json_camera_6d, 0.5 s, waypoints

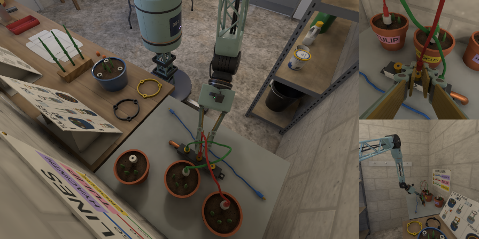R 86 113 671, -25 96 14, -95 -27 18, 13. Camera 734, -1 -52 -86
{"arm": {"position": [0.086, 0.113, 0.671], "rotation": [-0.205, 0.085, -0.975, -0.947, -0.271, 0.175], "gripper": 0.013}}

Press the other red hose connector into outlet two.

{"arm": {"position": [0.086, 0.117, 0.677], "rotation": [-0.205, 0.086, -0.975, -0.947, -0.271, 0.175], "gripper": 0.000}}
